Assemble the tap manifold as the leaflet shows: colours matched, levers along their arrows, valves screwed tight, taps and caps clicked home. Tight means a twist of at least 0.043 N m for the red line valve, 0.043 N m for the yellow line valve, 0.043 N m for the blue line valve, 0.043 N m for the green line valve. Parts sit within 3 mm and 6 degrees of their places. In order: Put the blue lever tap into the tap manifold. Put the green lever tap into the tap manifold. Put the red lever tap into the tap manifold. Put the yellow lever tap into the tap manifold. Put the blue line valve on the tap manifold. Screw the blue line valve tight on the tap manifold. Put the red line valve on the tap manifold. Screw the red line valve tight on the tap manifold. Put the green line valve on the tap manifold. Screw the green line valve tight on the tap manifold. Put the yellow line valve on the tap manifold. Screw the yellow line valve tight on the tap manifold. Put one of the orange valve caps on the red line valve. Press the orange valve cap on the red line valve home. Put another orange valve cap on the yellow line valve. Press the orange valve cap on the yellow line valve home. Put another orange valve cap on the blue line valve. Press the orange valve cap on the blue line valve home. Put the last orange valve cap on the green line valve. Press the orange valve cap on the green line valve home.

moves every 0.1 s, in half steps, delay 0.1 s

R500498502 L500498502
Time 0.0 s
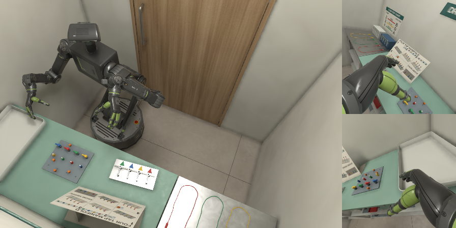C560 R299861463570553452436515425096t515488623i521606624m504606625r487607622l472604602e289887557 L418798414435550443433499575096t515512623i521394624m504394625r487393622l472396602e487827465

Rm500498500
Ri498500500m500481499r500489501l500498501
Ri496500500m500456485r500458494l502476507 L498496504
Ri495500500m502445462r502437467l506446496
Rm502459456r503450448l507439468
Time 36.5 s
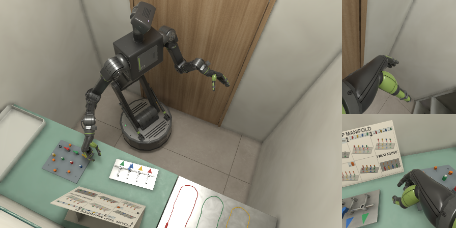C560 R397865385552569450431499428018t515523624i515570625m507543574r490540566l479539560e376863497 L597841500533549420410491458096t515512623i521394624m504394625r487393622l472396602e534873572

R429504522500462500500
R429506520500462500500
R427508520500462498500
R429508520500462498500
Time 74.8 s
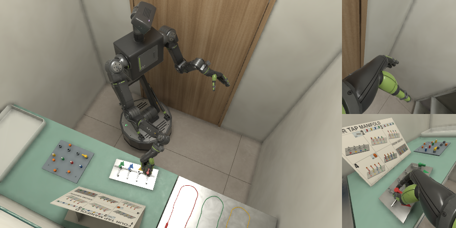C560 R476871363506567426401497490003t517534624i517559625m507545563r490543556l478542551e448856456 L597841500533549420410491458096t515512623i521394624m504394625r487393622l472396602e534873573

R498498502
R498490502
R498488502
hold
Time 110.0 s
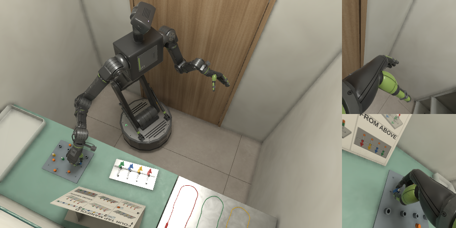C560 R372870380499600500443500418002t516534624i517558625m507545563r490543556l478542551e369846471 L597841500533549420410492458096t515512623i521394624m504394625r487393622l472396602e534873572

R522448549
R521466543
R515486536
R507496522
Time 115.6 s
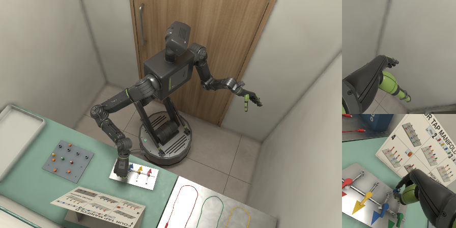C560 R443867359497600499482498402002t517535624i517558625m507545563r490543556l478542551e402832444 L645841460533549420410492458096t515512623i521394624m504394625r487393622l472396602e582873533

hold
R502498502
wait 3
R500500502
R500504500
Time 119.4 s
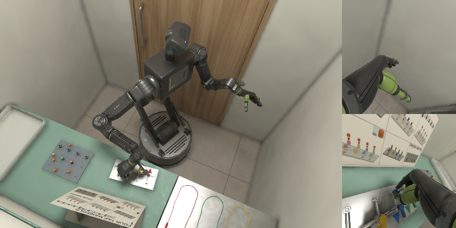C560 R443872359495600501414496450002t516534624i517557625m507545563r490543556l478542551e410823422 L645841460533549420410491458096t515512623i521394624m504394625r487393622l472396602e582873533

Re494454490
hold
hold
hold
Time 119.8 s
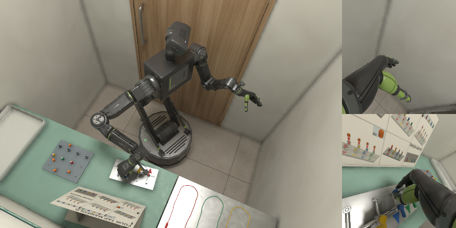C560 R443872359495600501413496450002t516534624i517557625m507545563r490543556l478542551e409815420 L645841460533549420410491458096t515512623i521394624m504394625r487393622l472396602e582874533

R500498502502500494500t502510497i501491497
R498496500502500490500t500502500i500498500
R498498500t500498500i500502500
R500500502498492498500t500497500i500504500e494504510
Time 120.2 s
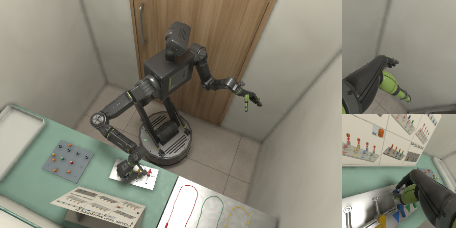C560 R443872359499600502413500450003t516533625i517558626m507545563r490543556l478542551e408816421 L645841460533549420410492458096t515512623i521394624m504394625r487393622l472396602e582873533

R504500502500458498500t500494499i499508499m500500502r500499501l500499501
R504500502500420498500t500494500i499508500r500499502l500500503
R500496504498402500500t500496500i499505500m500498507r500498506l500499504e465542591
R498496504498402500500t500499500i499502500m500498508r500499504l501498506
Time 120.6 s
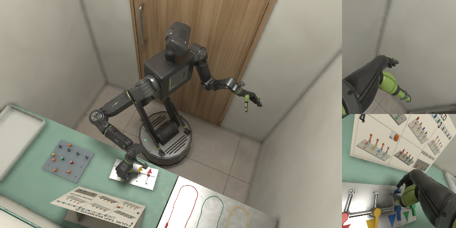C560 R444873358500600503439502421014t515527624i516566625m507545565r490542557l478542553e405822429 L645841460533549420410492458096t515512623i521394624m504394625r487393622l472396602e582874533

R500496504498400498500m499499507r500497504
R502498502498400498500m500500502r500498503l500500502e478498559
R502496500498406498500m500500502r500499503l500500502
R502496500498412498500m500501502
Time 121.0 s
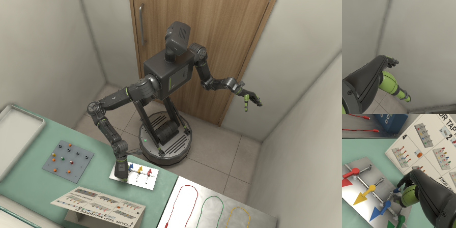C560 R443872359500600502508502400013t515527624i515567625m506543572r490539563l478540558e399825445 L645841460533549419410491458096t515512623i521394624m504394625r487393622l472396602e582873533

R502496500498418498500e502506502
R502496500498422498500r500501501e514534488
R502496502500420498500m500500501r500501501e521538475
R500498502500412500500r500501501e525528457
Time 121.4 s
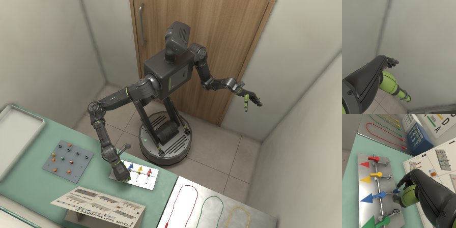C560 R443872358500600501557501418014t515527624i515567625m506543574r490539565l478540559e399826446 L645841460533549419410492458096t515512623i521394624m504394625r487393622l472396602e582873533

R502498502500404500500r500500501
R502498502500400498500
R502496502500400498500
R502496502498404500500 L502500502
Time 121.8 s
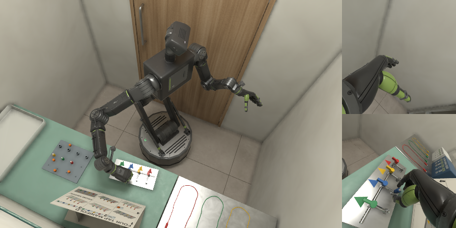C560 R443872359501600502598500482014t515527624i515567625m506543574r490540566l478540559e404827434 L645840460533549420410492458096t515512623i521394624m504394625r487393622l472396602e582873533

R500496502498414500500
R498494502500444500500
R498494502500476500500
R500498504500492500500
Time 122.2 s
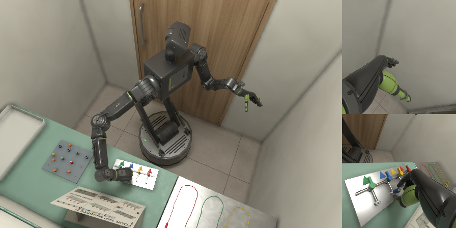C560 R443872358500600502595500532014t515527624i515567625m506543574r490540566l478540559e410816419 L645841460533549420410491458096t515512623i521394624m504394625r487393622l472396602e582873533

hold
hold
R500498502500500500500
hold
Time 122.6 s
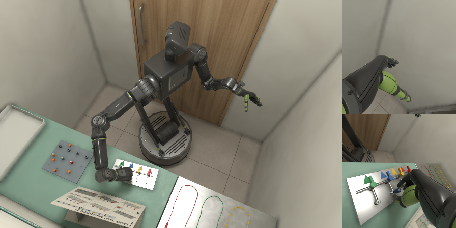C560 R443872358500600502594499534014t515527624i515567625m506543574r490540566l478540559e411815418 L645841460533549420410492458096t515512623i521394624m504394625r487393622l472396602e582873533

hold
Rt500504500i500496500
R502496504
Rt500504500i500496500
Rt500504500i500496500
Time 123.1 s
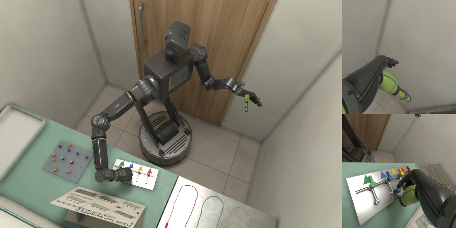C560 R443872358500600502594499535009t515530624i515564625m506543574r490540566l478540559e411815418 L645841460533549420410492458096t515512623i521394624m504394625r487393622l472396602e582873533

Ri500496500
Rt499504500i500496500
Rt499504500i500496500
Rt499500500i500499500
Rt501505498i501494498m500500499r500500499l501500500
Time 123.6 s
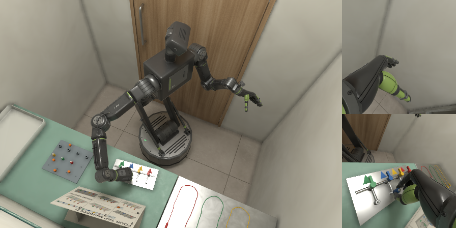C560 R443872358500600502594499535004t515533625i515560626m506543574r490540566l478540559e411815418 L645841460533549420410492458096t515512623i521394624m504394625r487393622l472396602e582873533

Rt501512496i502488496m500500497r500500497l501500498
R502498502500506500500t502517494i503484494
R502500504500540500500m500500497r500500497l501500497
R500500504500578500500i503484494m500500497r500500497
R498498504500598500500i502486494m500500497l501500498
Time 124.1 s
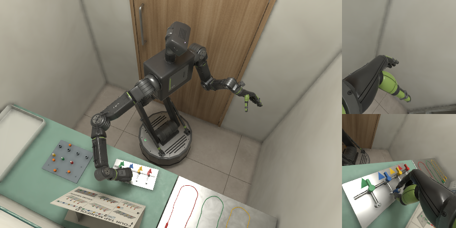C560 R444872358500600502599499515001t515534624i517558625m507543571r490540562l479540557e409818421 L645841460533549420410491458096t515512623i521394624m504394625r487393622l472396602e582873533

R498500504500600500500t503517494m500500497r500500497l500500498
R500500502498600500500i502485494m500500497l500500498
R500498502498600500500
R500498502500596500500t504516495m500500497r500501498l500501498
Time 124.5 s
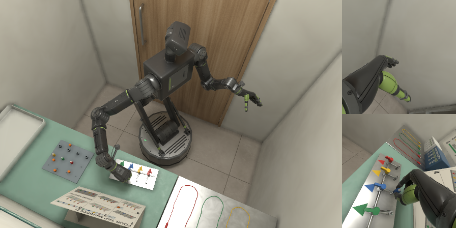C560 R444872358501600501583500445001t514535624i516558625m507544567r490540559l479540554e404831438 L645841460533549420410491458096t515512623i521394624m504394625r487393622l472396602e582873533

R500498502500590500500e489504544
R500500502500588500500
R502500504500592500500m500501498r500501499l500501498
R502500504500596500500
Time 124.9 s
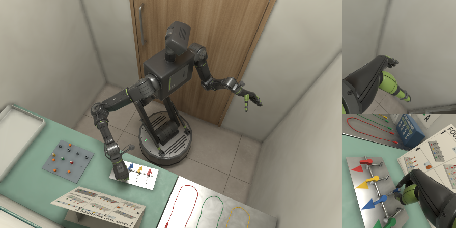C560 R443872358502600501531500405001t515535624i517559625m507544565r490541558l479541552e402834448 L645841460533549420410492458096t515512623i521394624m504394625r487393622l472396602e582873533

R502500502500598500500
R500498502500600500500t505515495r499501499
R500498502500600502500e524500433
R500498502502598502500
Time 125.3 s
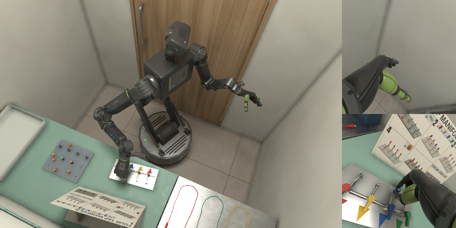C560 R444872359502600500460500408001t516535624i517559625m507545563r490542557l478542551e406838443 L645841460533549420410492458096t515512623i521394624m504394625r487393622l472396602e582873533

R500498502502594500500
R500498502500570500500
R500498502500538502500
R500498502502514502500
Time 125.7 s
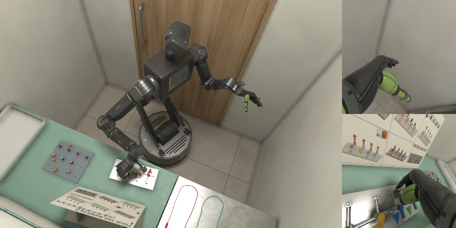C560 R444872359500600498416499446002t516535624i517558625m507545563r490542556l478542551e412838429 L645841460533549420410492458096t515512623i521394624m504394625r487393622l472396602e582874533

R500498502502504500500
hold
hold
R500494500504500500500t502511496i501489496r500501499e494482492
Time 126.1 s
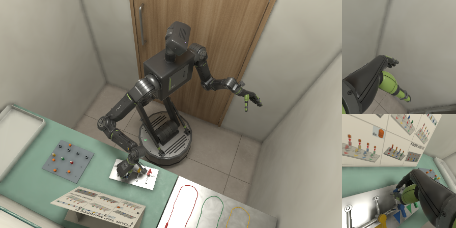C560 R444872359500600499414500449002t516535624i517558625m507545563r490542556l478542551e414838427 L645841460533549420410492458096t515512623i521394624m504394625r487393622l472396602e582874533

R500494500506500502500t500503499i500497499r500501500e492474488
Rt500499500i500501500r500499500e492476490
R500496502500492500500t500497500i500504500r500499500
R502496504500460498500t501495500i500506500m500500501r500499501e477494529
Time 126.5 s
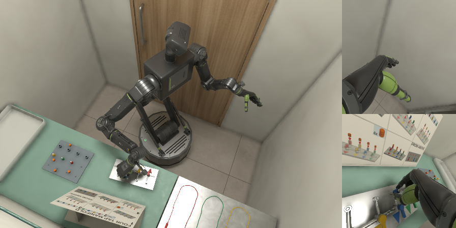C560 R443872358499600502415500448005t515533624i516559625m507545563r490542556l478542551e413834425 L645841460533549420410492458096t515512623i521394624m504394625r487393622l472396602e582873533

R502498504500426498500t500494500i499507500m500499505r500499502l500499501
R500498504500408500500m500499504r500499506l500498505
R500498504500406500500t499498500m500500506r500500505l500499504
R500498502500406498500r500500503l501499506
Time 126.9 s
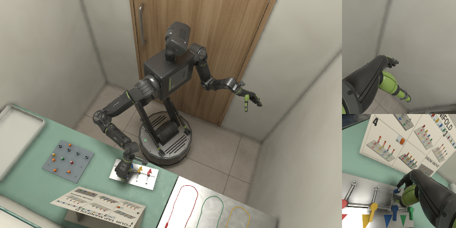C560 R444872359499600502454502411013t515527624i516567625m507544567r490540560l478540554e407834436 L645841460533549419410492458096t515512623i521394624m504394625r487393622l472396602e582874533

R500498502498406498500m499501504r500500502
R500498502498406498500r500500502l501499504
R502498502498406498500m500500502r500500502l500500502
R502498500500406498500m500500502r500500502
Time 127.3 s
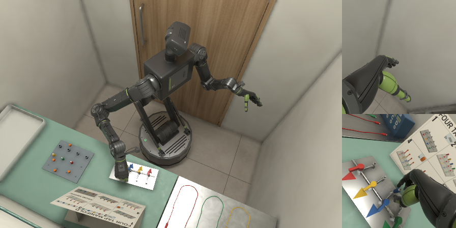C560 R443872359499600502522502402014t515527624i516567625m506544572r490541564l479539559e402834447 L645841460533549419410492458096t515512623i521394624m504394625r487393622l472396602e582874533

R502496500500404498500r500500502
R502496500500404498500m500500502
R502496502500406498500m500499501
R502498502500410498500
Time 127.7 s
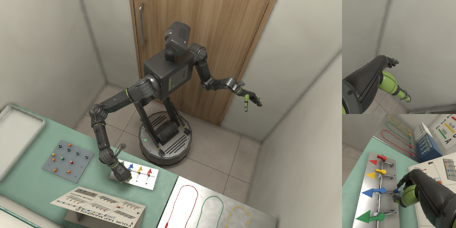C560 R443872358500600502580501439014t515527624i516567625m506544574r490541566l478539560e401829443 L645841460533549419410492458096t515512623i521394624m504394625r487393622l472396602e582874533

R502498502500420498500
R502496502498446498500
R500496502498474500500
hold
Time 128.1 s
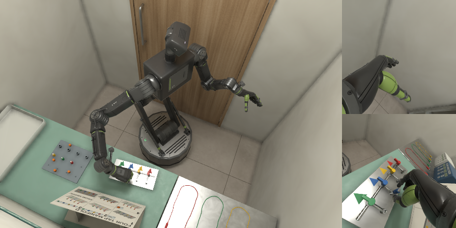C560 R444872358501600501599500484014t515527624i516567625m506543574r490541566l478539560e405825431 L645841460533549420410492458096t515512623i521394624m504394625r487393622l472396602e582874533

R500498504500498500500
hold
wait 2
Rt500505500i499496500
hold
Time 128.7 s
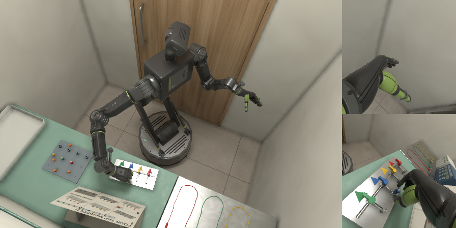C560 R444872358501600501599500486014t515527624i516567625m506543574r490541566l478539560e405825431 L645841460533549420410492458096t515512623i521394624m504394625r487393622l472396602e582874533

Rt500505500i500496500
Rt500504500i501495500
Rt500504500
Rt500504500i500496500
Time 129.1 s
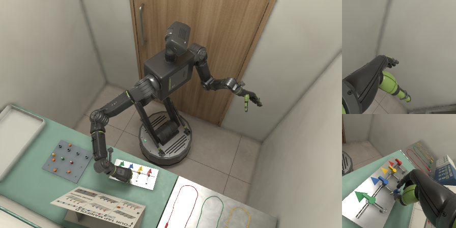C560 R444872358500600501599500486007t515532624i515563625m506543574r490541566l478539560e405825431 L645841460533549420410492458096t515512623i521394624m504394625r487393622l472396602e582874533

Rt500499500i500496500
Rt500501500i500499500
Rt501508498i501494498m500500499r500500499l500500499
Rt501515495i502488495m500500497r500500497l501500497
Rt502519494i503484494
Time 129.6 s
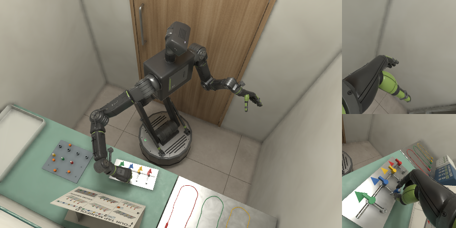C560 R444872358500600501599500486003t515533625i516559626m506543574r490541566l478539559e405825431 L645841460533549420410492458096t515512623i521394624m504394625r487393622l472396602e582874533

Rm500500497r500500497l501501497
R502496502500522500500m500500497r500500497l501500498
R502498502500562500500m500500497l500500498
R500498504500590500500t502517494m500500497r500500497l500500498e480524569
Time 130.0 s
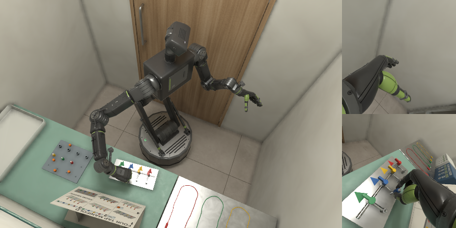C560 R443872358500600501599500484001t515535624i517558625m506543570r490540562l479540556e405826432 L645841460533549420410492458096t515512623i521394624m504394625r487393622l472396602e582874533

R500498504500598500500
R500498502500598500500m500500497r500501497l500501498e492526556
R500498502500596500500
R500498500500594500500t504516494m500500497r500501498l500501498
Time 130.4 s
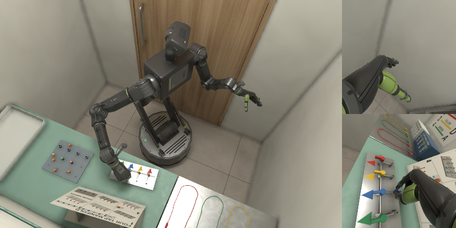C560 R444872359501600502563501422000t514536624i517558625m506544567r490541559l479540553e401831445 L645841460533549420410491458096t515512623i521394624m504394625r487393622l472396602e582873533

R500498502500594502500
R498498502500596502500
R498498502498598502500t504516494m500501499r499501499l500501499
R498498502498600500500
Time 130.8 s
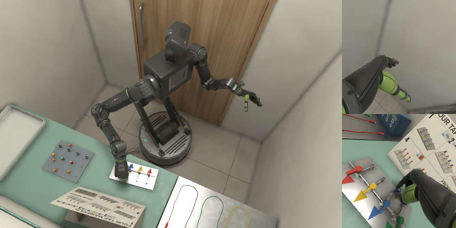C560 R444872359501600502498502400000t514536624i517559625m506544564r490541557l478541552e403835446 L645841460533549420410492458096t515512623i521394624m504394625r487393622l472396602e582873533

R498498502500602500500
R498498502500600500500e535490417
R498496502500596502500
R498496504502582502500e528466427
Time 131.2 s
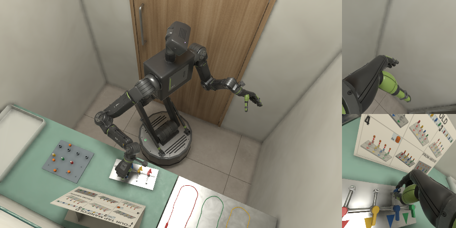C560 R444873359501600500431501428001t515535624i517558625m506545563r490542556l478542551e409836433 L645841460533549420410492458096t515512623i521394624m504394625r487393622l472396602e582873533

R498496504502552500500e512460452
R498496504500522500500
R498496504e498484492
R498496504500502500500e494482494
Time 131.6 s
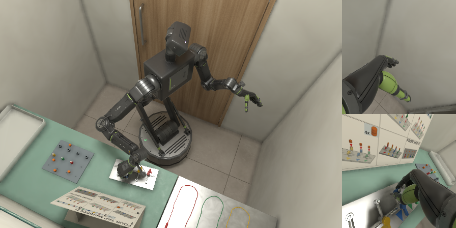C560 R443873358500600500408500461002t515534624i517558625m506545563r490542556l478542551e413831422 L645841460533550420410491458096t515512623i521394624m504394625r487393622l472396602e582873533

Re496488496
hold
hold
hold
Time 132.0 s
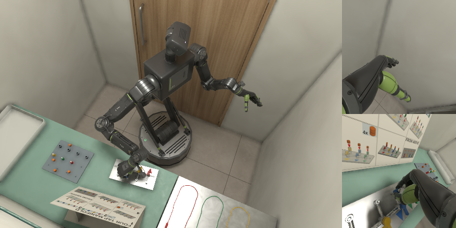C560 R443873359499600500407499463002t516534624i517557625m506545563r490542556l478542551e412828421 L645841460533549420410492458096t515512623i521394624m504394625r487393622l472396602e582874533

R500494502502500500500t502512497i500491497r500501500
Rt501503499i500498499r500501500e498478490
Rt500499500i500502500r500499500
R502496502502492500500t500497500i501504500r500499500e494484500
R504498502502460498500t500495499i500507500m500500501r500499501l500500501e481498525
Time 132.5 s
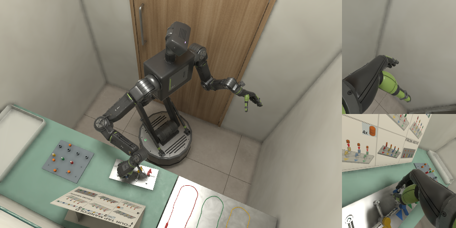C560 R443872358498600501407499463004t516532625i517558625m506545563r490543556l478542551e412825420 L645841460533549420410492458096t515512623i521394624m504394625r487393622l472396602e582874533

R504500502500426498500t500494499i499507500m500500502r500499504l500498504
R500500504500410498500t499496500i498505500m500498507l500499503
R498496504500406498500m500498508r500499507l501498505
R498496502498408500500m500499507l500500503
